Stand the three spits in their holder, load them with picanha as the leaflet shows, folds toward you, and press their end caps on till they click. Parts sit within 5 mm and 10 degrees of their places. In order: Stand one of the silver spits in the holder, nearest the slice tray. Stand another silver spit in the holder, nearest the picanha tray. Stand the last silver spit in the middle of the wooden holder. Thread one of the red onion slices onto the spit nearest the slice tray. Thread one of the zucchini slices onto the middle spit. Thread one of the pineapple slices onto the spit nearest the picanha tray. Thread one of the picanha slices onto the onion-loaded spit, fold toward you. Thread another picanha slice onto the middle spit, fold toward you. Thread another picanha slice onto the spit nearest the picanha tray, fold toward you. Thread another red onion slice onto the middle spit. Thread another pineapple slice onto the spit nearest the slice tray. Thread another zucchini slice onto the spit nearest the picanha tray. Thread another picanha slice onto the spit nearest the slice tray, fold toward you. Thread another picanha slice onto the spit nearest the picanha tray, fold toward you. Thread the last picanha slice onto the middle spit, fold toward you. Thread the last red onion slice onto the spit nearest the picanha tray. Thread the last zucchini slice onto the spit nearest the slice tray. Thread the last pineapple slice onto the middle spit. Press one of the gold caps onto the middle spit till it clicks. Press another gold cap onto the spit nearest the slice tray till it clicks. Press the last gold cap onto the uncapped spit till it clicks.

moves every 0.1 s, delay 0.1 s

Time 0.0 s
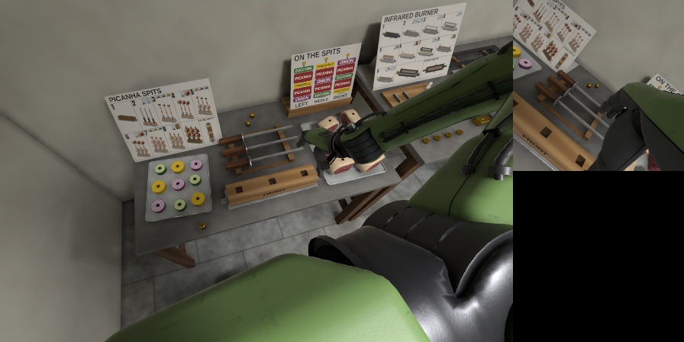C561 R536643338500600500460500592096t515488623i521606624m504606625r487607622e594539309

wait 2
Ri501500500r500489501
Ri502500500m501500500r500458494
Ri502500500m502500500r502437467
Rm502500500r503449447
Rr502478457
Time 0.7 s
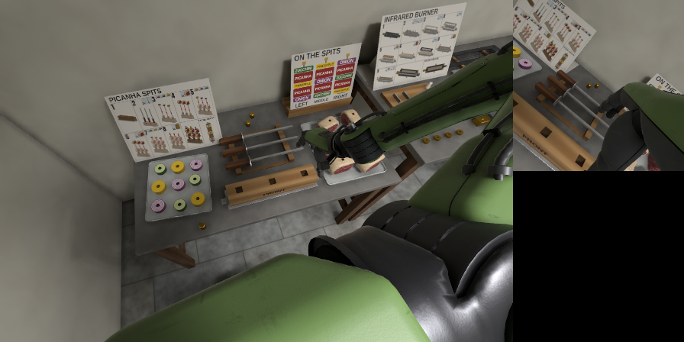C561 R536643338500600500460500592096t515488623i523605624m505606625r488562613e594539309

Rr501496479
Rr500499493
Rt500501500i501498501m500499500r500500495
R505506499498503503500t500509501i500488501m500491500
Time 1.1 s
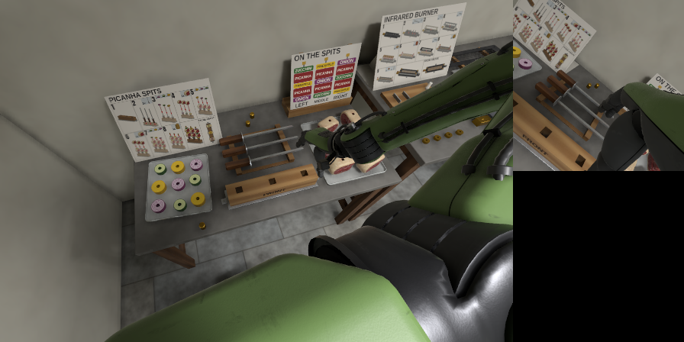C561 R536643338500600500460500592096t515488623i523606624m506606625r490539569e594539309

R512516498495507508500t500511501i500486501m500488500
R523527496492512514500t500514501i500488500m500488500
R534537493490517519500t500512500i500490499m500488500
R542543489489519521500t500513500i500489500m500488500
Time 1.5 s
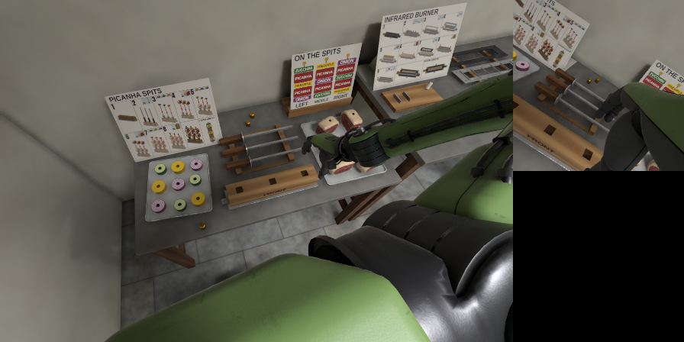C561 R541649336488599494469503595079t515499624i523591626m506595625r490540566e602547301

R546543485490517521500t500512500i500490500m500488500
R548540481492515519500t500506500i500495500m500495500
R550535478494513517500t500504500i500497500m500495500
R552530476495512515500t500502500i500498500m500498500
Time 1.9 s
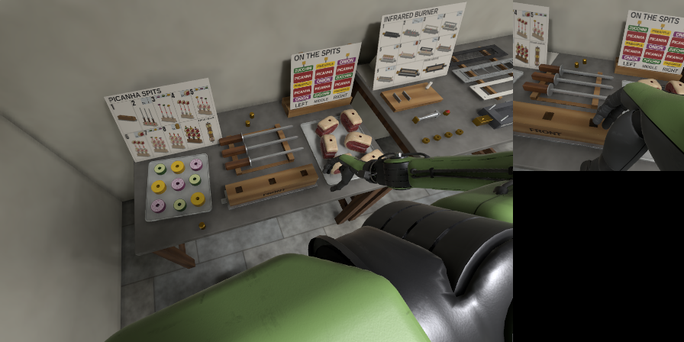C561 R559667330456589486492511599052t515513624i523580625m506581625r490540566e612567276

R553526473497512513500t501512499i500493500m500493499r500501498
R546521473498510511500t500504500i500498500m500497500r500501500
R536515476499508508500t500498500i500501500m501500500r500500501
R522509485499505504500m500502500
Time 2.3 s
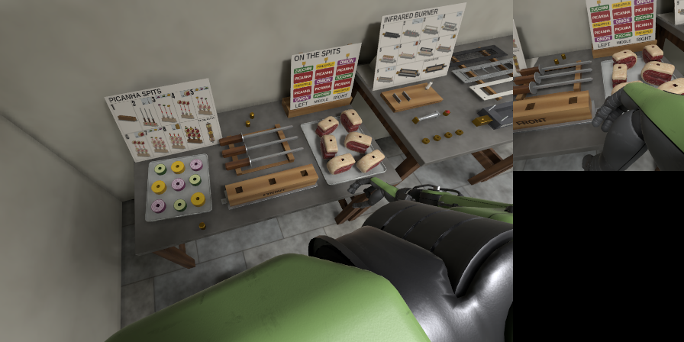C561 R580678319436577491507517598040t516521624i523575625m506576625r490541565e613579259

R508503495
R501500500500501500500
hold
hold
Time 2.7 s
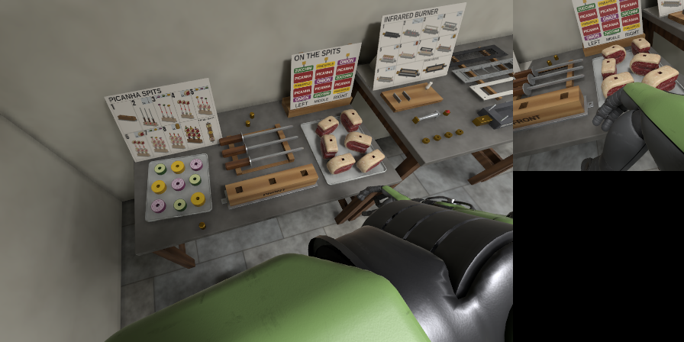C561 R586680316433574494511518598048t515515624i523578625m506578625r490540566e612582255

B504500503
B514500510
B528500520
B541501529
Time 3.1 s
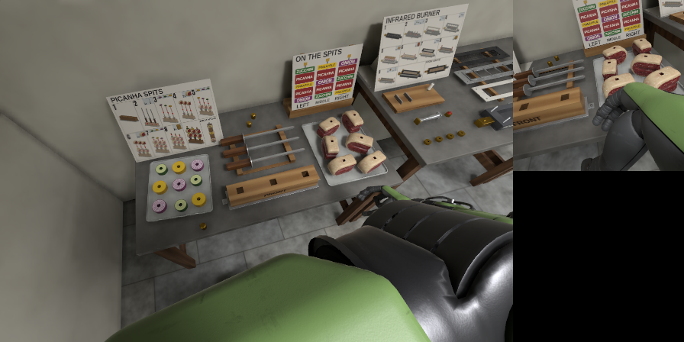C560 R586680316433574494511517598048t515515624i523578625m506578625r490540566e611582257

B551502537
R497500504 B557502541
B560502541
B560502541
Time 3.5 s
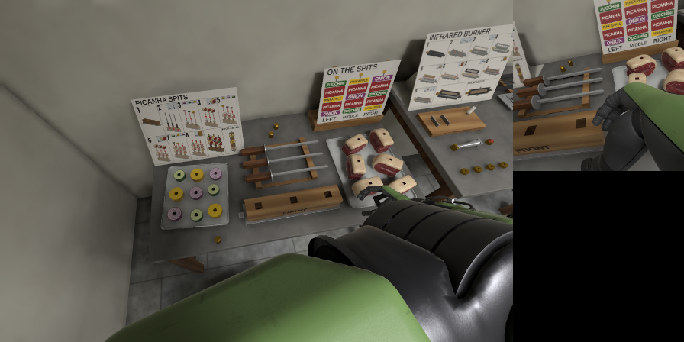C561 R586681316433574494511518598048t515515624i523578625m506578625r490540566e612582254

B557502540
B550502536
B541501529
B528501519
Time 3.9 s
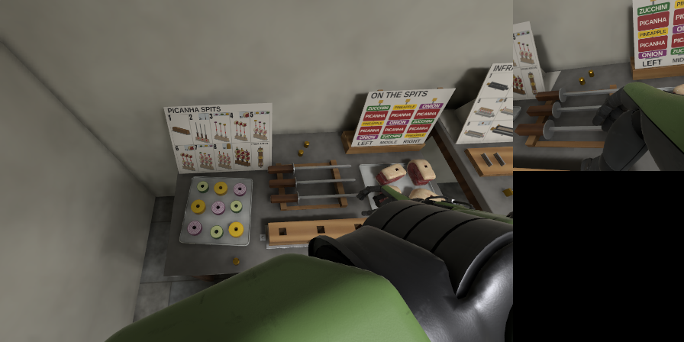C561 R586680315433574494511518598048t515515624i523578625m506578625r490540566e612582254

B514501509
R502499495 B503500506
B499500513
B499500528
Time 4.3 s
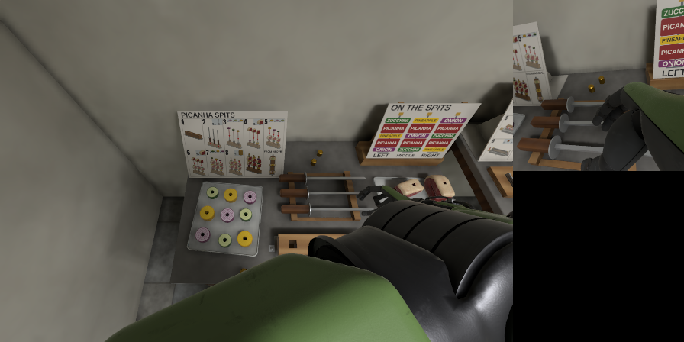C561 R586680315433574494511518598048t515515624i523578625m506578625r490540566e613582254

R498500503 B500500542
B500500554
R498499502 B500500563
B500500569
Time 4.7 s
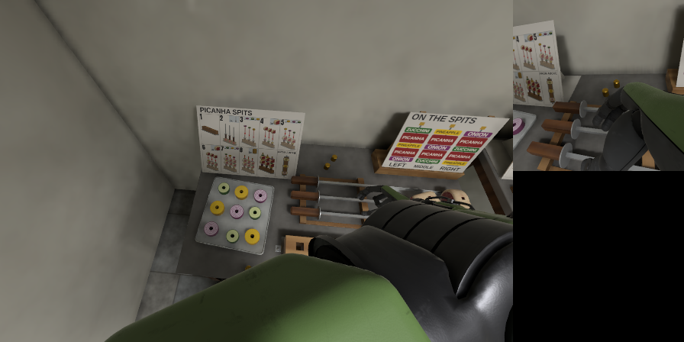C561 R586681316433574494511518598048t515515624i523578625m506578625r490540566e612582254

B500500572
B500500574
B500500573
B500500568
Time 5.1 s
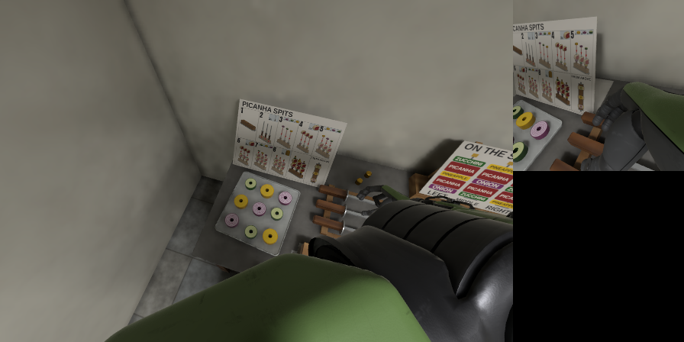C561 R586680316433574494511518598048t515515624i523578625m506578625r490540566e612582255

B500500560
B500500551
B500500540
R500500499 B500500527
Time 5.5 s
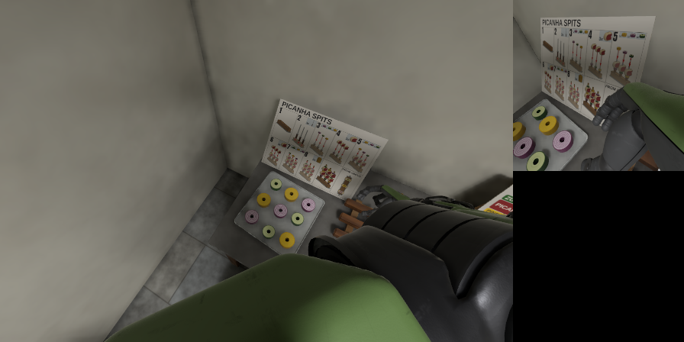C561 R586680316433574494511518598048t515515624i523578625m506578625r490540566e612582255

B500500513
R501500499
hold
hold
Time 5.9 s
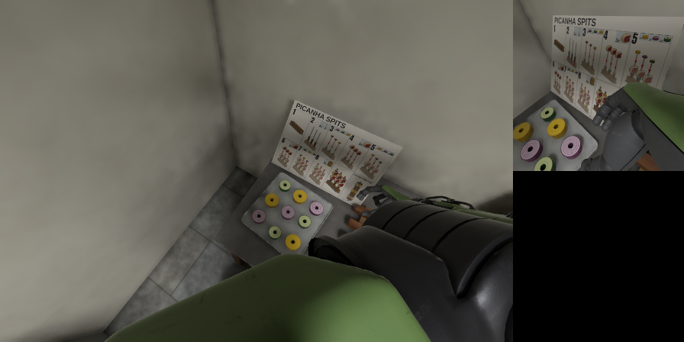C561 R586680316433574494511518598048t515515624i523578625m506578625r490540566e612582255

hold
hold
R509505502502502497500
R520511504504505494500
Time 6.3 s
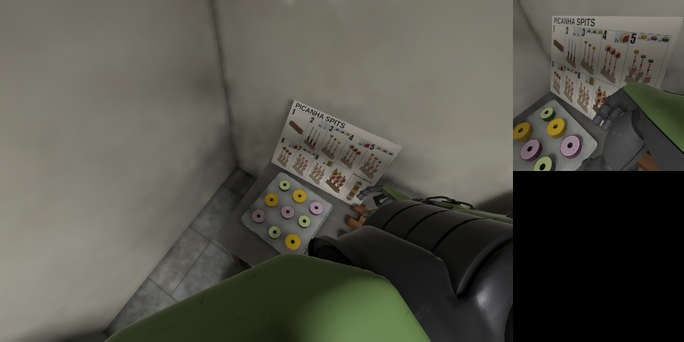C561 R586680316433574494511518598048t515515624i523578625m506578625r490540566e612582255

R530519504505508491500
R537526504506510489500
R539531499506511487500
R536534494504511487500
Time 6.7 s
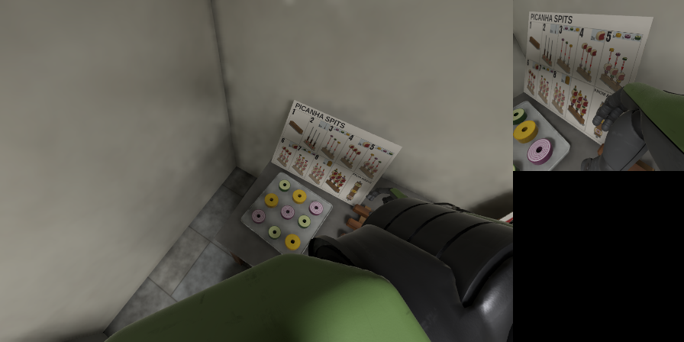C561 R599688318443582506523509597048t515515624i523578625m506578625r490540566e609590251

R527532491502509489500
R518526491500507491500
R509515495
hold
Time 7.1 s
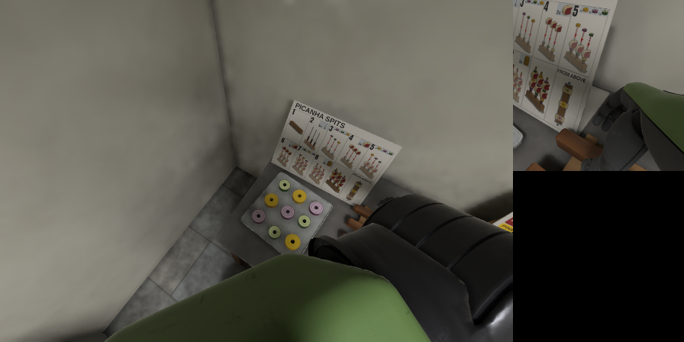C561 R611702315458589516536501593048t515515624i523578625m506578625r490540566e601602249

hold
R500500500500500500500
R500500500
R500502501500501500500
R502511502500506500500
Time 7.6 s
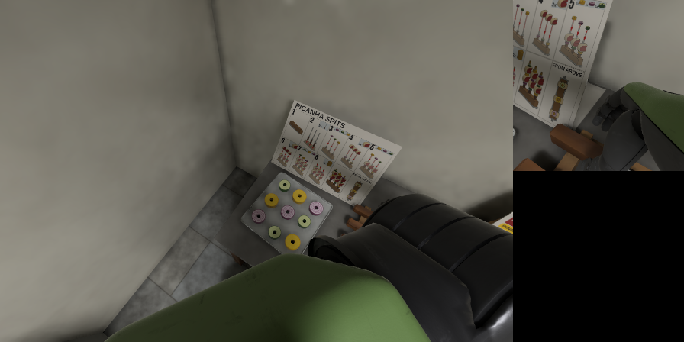C561 R612703315459590516537500593048t515515624i523578625m506578625r490540566e600603249

R503521503500511500500
R501524503500512500500
R499522502500510500500
R499519500500508500500
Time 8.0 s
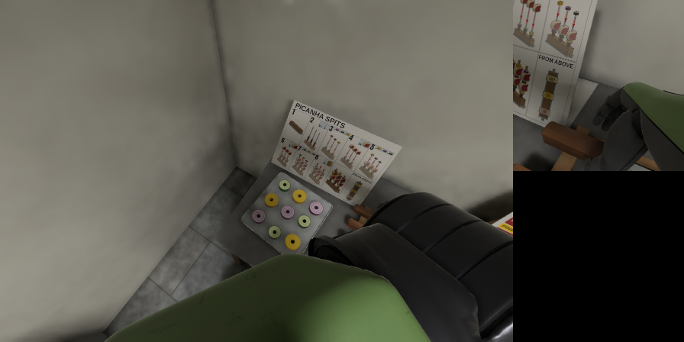C561 R613710316462590522549500587048t515515624i523578625m506578625r490540566e594610251

R499515500500506500500
R499509500500504500500
hold
hold
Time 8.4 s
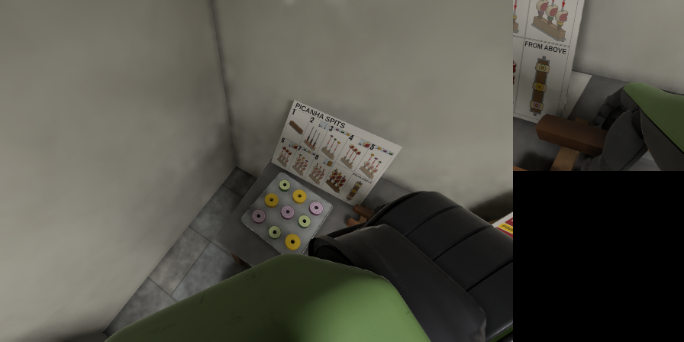C561 R613717316463590525557500582048t515515624i523578625m506578625r490540566e588616254

hold
Rt500509500i500492500m500492500
Rt500513500i500488500m500489500
Rt500512500i500488500m500489500
Rt500511500i500489500m500489500
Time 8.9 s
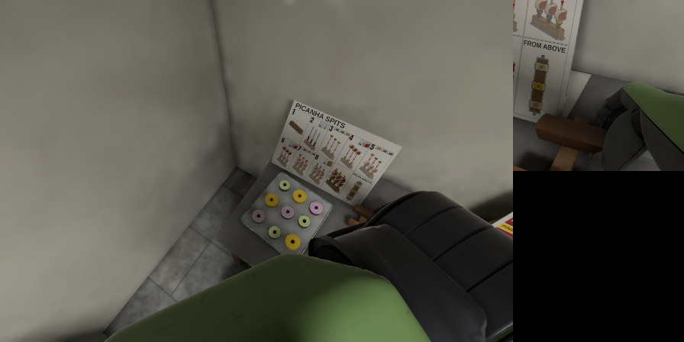C561 R613717316464590525557500582030t515524624i524569626m506570625r490540566e588616254

Rt499500500i500495500m500496500
Rt500500499i500499500m501500500
Rt501515495i499494497m500495497r500500498
Rt503530489i498487495m499488494r500500497
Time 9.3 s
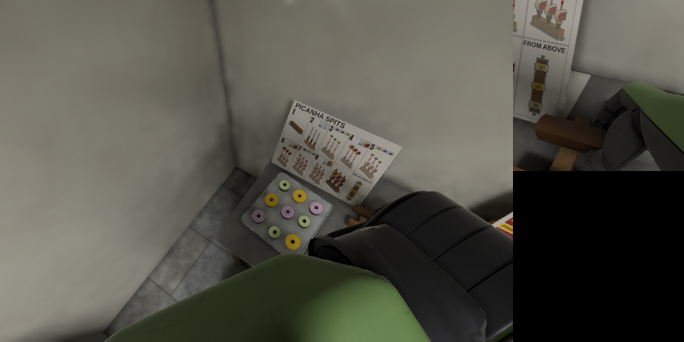C561 R613717316464590525557500582024t515526624i524564626m506565625r490540566e588616254

Rt504537484i497482493m499483492
Rr500500497
R501494500500498499500i498481493r500500497
R502484501500494499500
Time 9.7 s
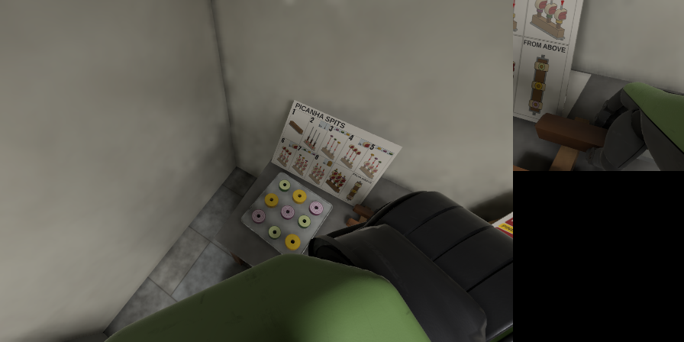C561 R613717316464590525557500582020t515529624i523564625m506564624r490540563e588616254

R499476502500489499500r500500497
R494472503501485498500
R480477506503478494500i496482493m498482492r500501497
R460486511508470488500
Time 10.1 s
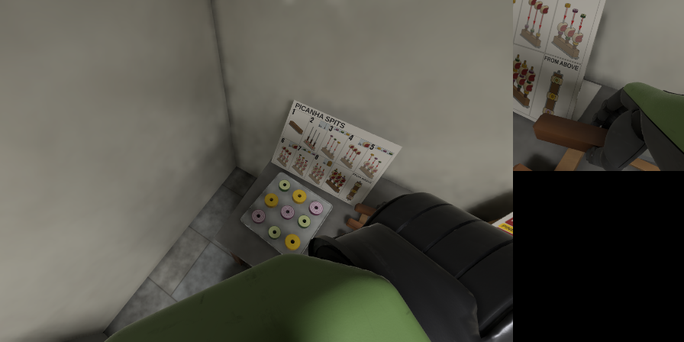C561 R611707317462591519541498591020t514529624i525563625m507565625r490540559e596608250

R444493513512465484500
R436495510516463481500t506535485m500483492r500501498
R433494507519463478500
R433490506522465477500
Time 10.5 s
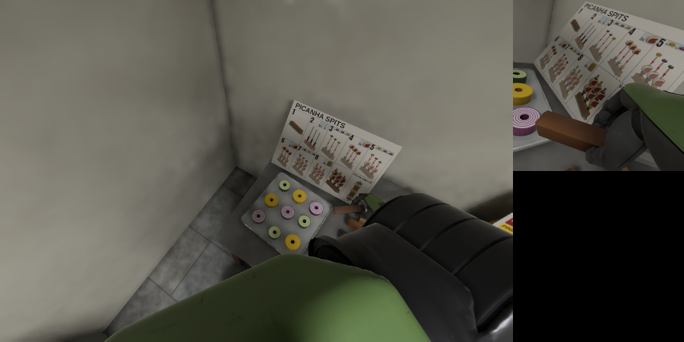C561 R587705321477595521486475596020t515529624i523563625m505564625r490542557e596607246

R435485509524469477500
R438480515525474479500
R442476522525479481500t502535485m500485493r500501500
R446472526524483482500
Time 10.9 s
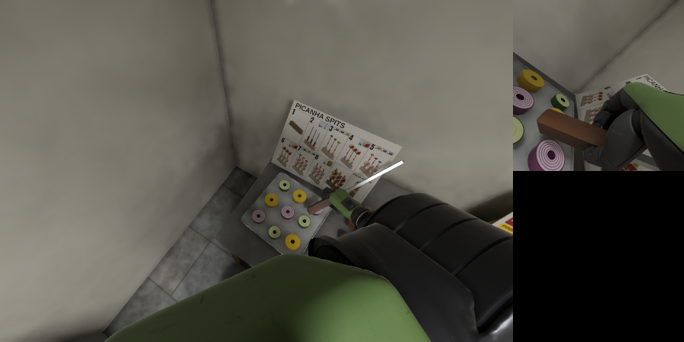C561 R560698328493588548438459567020t517529624i523563625m506563625r490542556e591612242

R449469527524487483500
R452467526523489484500
R453464526523492484500t502534486i498482494
R455462526522494484500
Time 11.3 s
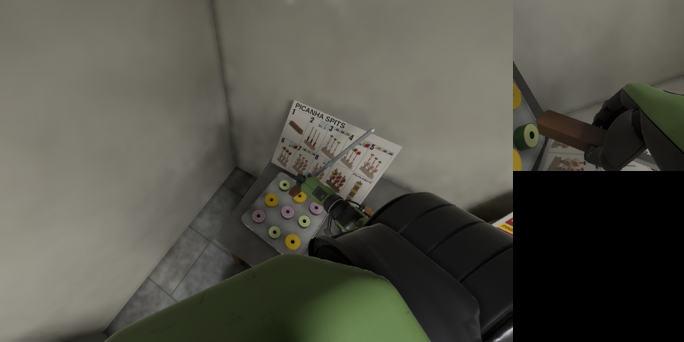C561 R538683341502566575417459538020t517529624i523563625m507563625r490543556e583619241

R460464522520496486500
R468469517516498489500t501533486i498483493m499486493
R480478511511499492500t501532487i498484494m499487494
R492489504
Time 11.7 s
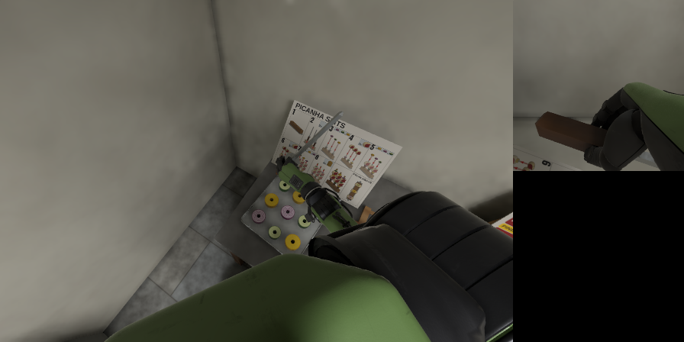C561 R523668351508543590408467524020t517528624i524563625m507563625r490543556e572626241

Rt501531487
hold
hold
B498500500
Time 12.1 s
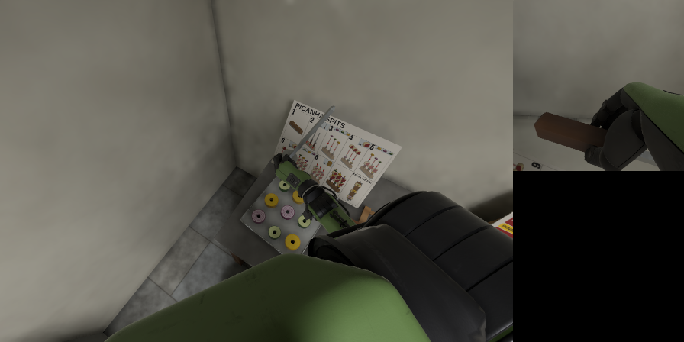C561 R522667351508540591408469523020t516528624i525563625m507563625r490543556e570627241

B492500498
B482500494
B472500490
B463500488
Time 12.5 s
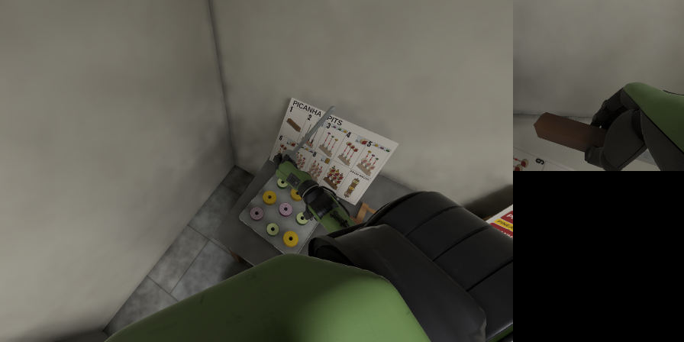C561 R522667350509541591408469523020t516528624i525563625m507564625r490543556e571627242

R501498497 B456501486
B449501483
B443501482
B438501482
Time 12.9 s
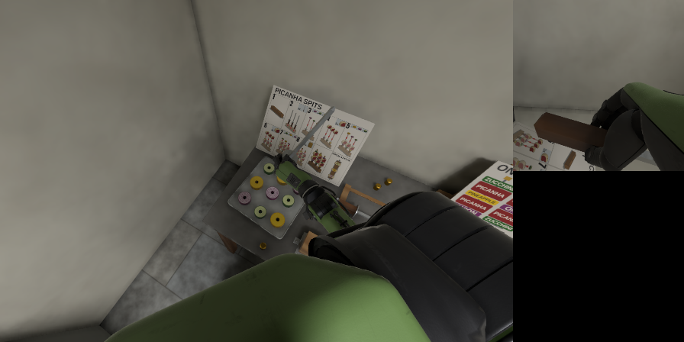C561 R522667351508541591408469523020t516528624i525563625m507564625r490543556e569627244

B435501479
B433501478
R500499499 B432501478
B432501478
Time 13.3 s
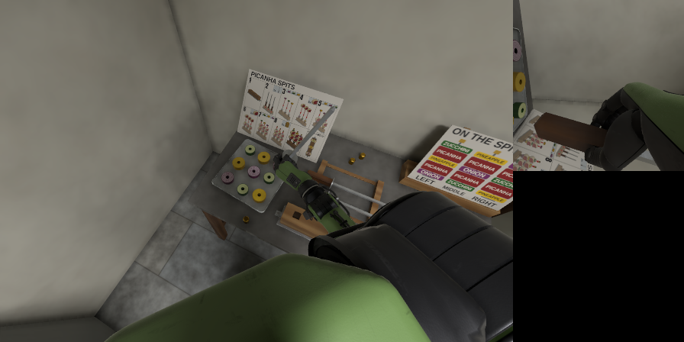C561 R522667351508541591408468523020t516528624i525563625m507563625r490543556e569627246

B434501479
B436501480
B441501481
B447501482
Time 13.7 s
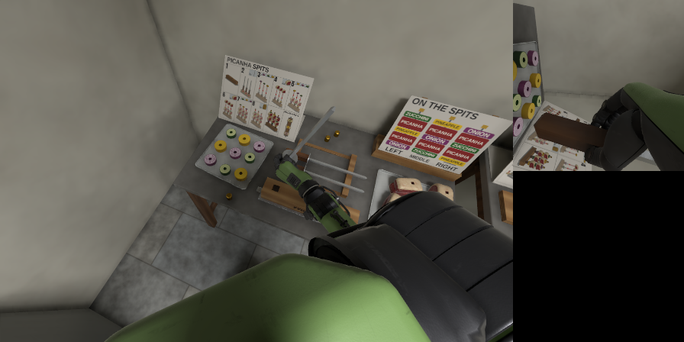C561 R522667351508541591408468522020t516528624i525563625m507563625r490543556e569627245

B454501485
R498500502 B461501488
B469501491
B478500494
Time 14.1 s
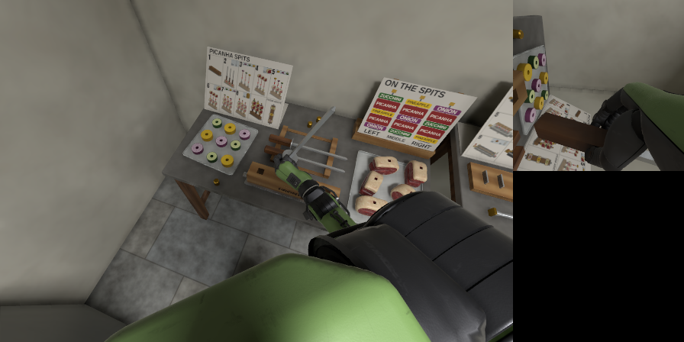C561 R522667351508540591408468522020t516528624i525563625m507563625r490543556e570627244

B487500498
hold
hold
hold
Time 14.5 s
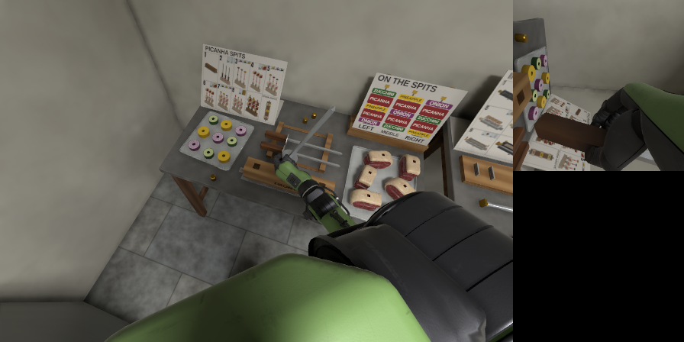C561 R522667351508540591408468523020t516528624i525563625m507563625r490543556e570627242

hold
hold
R495505506500503497500
R488512515499505493500
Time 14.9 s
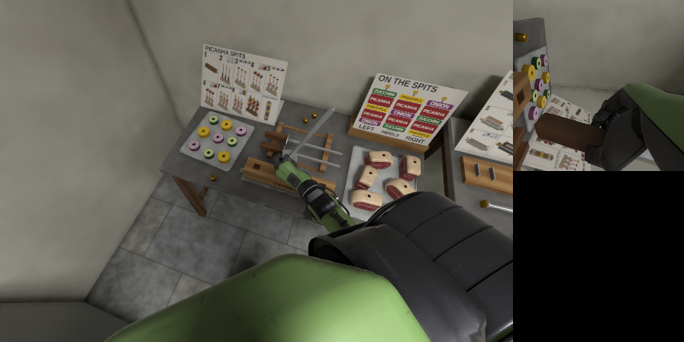C561 R522667352509540591408469523020t516528624i525563625m507563625r490543556e570627242

R476517522497506489500
R466520525496505488500
R458518523495503488500
R456513518494500489500
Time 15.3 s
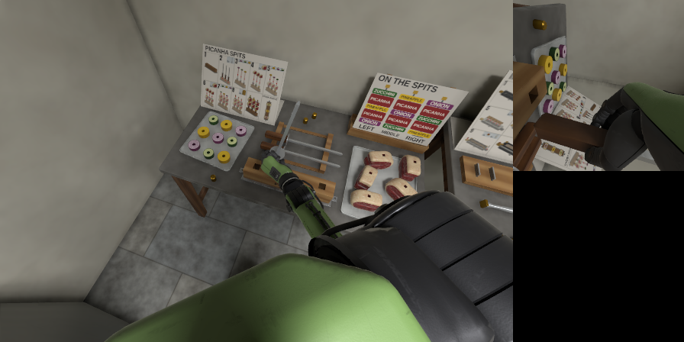C561 R511676361523542588406485531020t516528624i525563625m507564625r490543556e554633247

R462508513494499492500
R471504508496498495500
R483501502498499497500
Rt503531487
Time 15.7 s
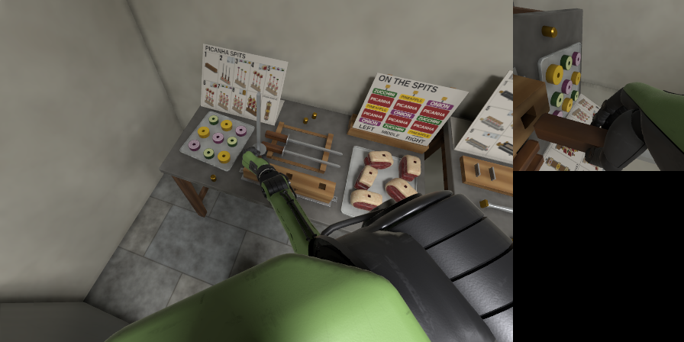C561 R496679367526545585405498531020t515528624i525563625m507564625r490543556e537636255

hold
R500499499
R500500500500500501500
R499504502501500501500
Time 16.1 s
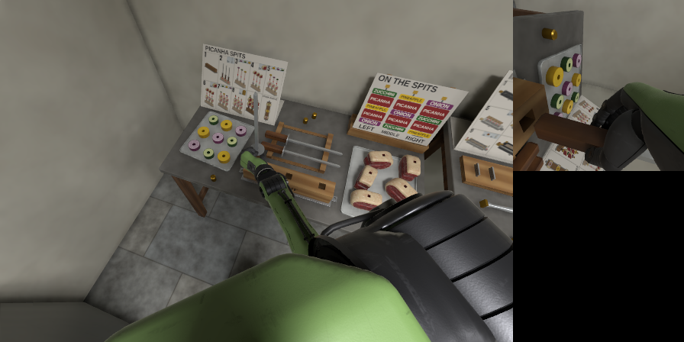C561 R496679367526545585405498530020t516528624i525563625m507564625r490543556e535636255

R500508503503500502500
R500509502
R500508501
R500508500
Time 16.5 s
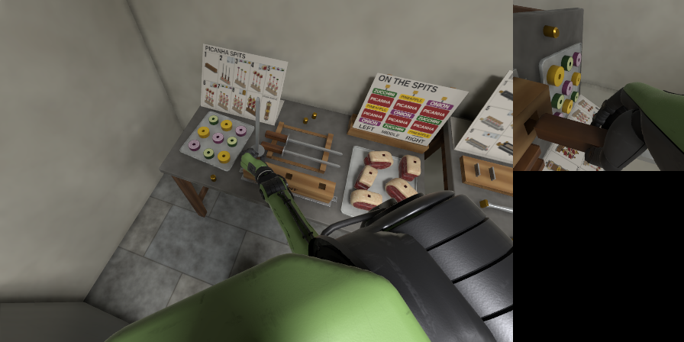C561 R496683368526543586405495531020t516528624i525563625m507564625r490543556e535636257

R500508499
R500508499
R499507500
R500504500
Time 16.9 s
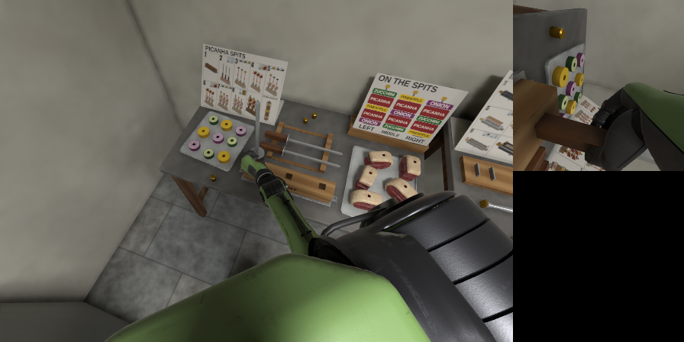C561 R496686368526543586405495531020t516528624i525563625m507564625r490543556e534636258

hold
hold
hold
R500509499
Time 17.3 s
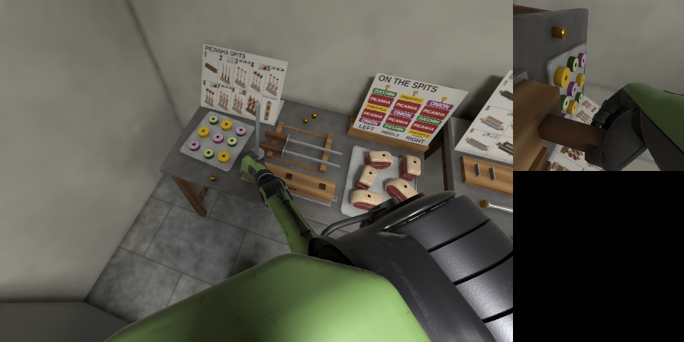C561 R496687368526543586405495531020t516528624i525563625m507564625r490543556e534636259

R500519499
R499523500
R499523500i496483493
R500521499500500500500
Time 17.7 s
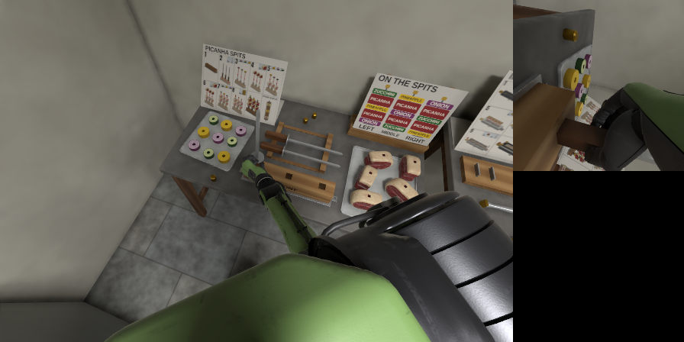C561 R496695368526543586405495531020t516528624i525563625m507564625r490543556e532635262

R500516499
R499508499t504533487
R499502499
Rt504534486i498482493m498485494
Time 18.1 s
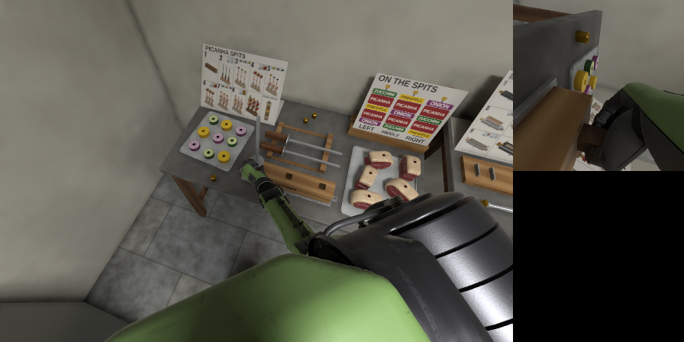C561 R496701368526543586405495531020t516529624i523563625m507564625r490543556e530635266

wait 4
Rt504532486m500486493
hold
hold
Rt501517495i499491497m499493497
R498499499t499500500i499500500m499500500
Rt500499500i500501500m500501500
Rt500498500i500503500m500503500
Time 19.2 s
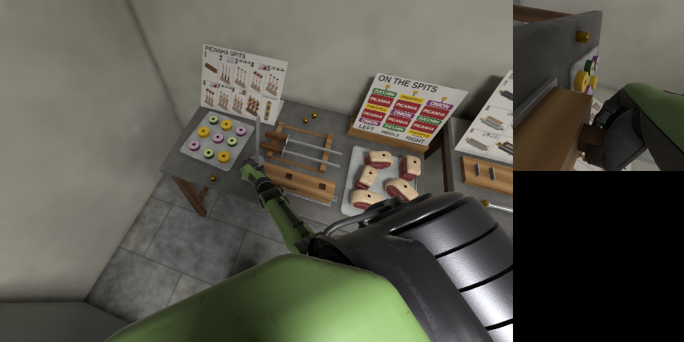C561 R495701368526543586405495531022t515528624i523564625m506565625r490543556e529635266

R500500499t500497500i500504500m500504500
Rt500493500i500508500m500507500r500499502
Rt500489500i500511500m500511500r500499505
Rt500491500i501509500r500499505
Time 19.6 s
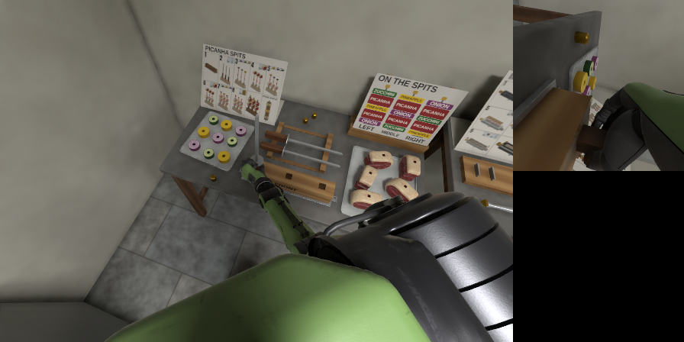C561 R495701368526543586405495531031t515523624i523569625m506569625r490543556e529635266

Rt500495500r500499506
Rr500499505
Rr500499504
hold
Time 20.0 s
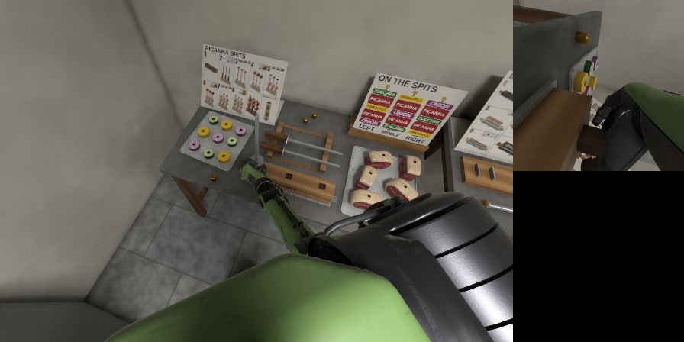C561 R495701368526543586405495531048t515515624i524578625m506578625r490541564e529635266

hold
hold
hold
R500499499
R498497494
